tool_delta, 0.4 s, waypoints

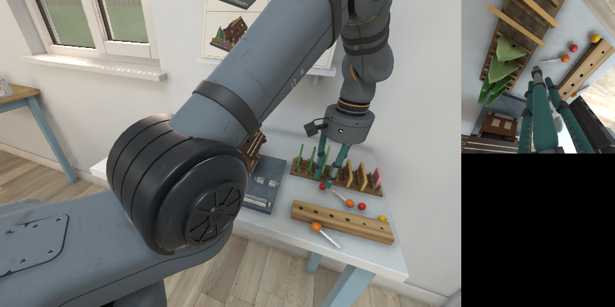R 273 380 445, 0 100 0, 80 0 -60, 32. Base. Camera 1248, 1 56 83, 100 -1 0

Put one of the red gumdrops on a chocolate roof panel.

R502499524500501499500 B500500500
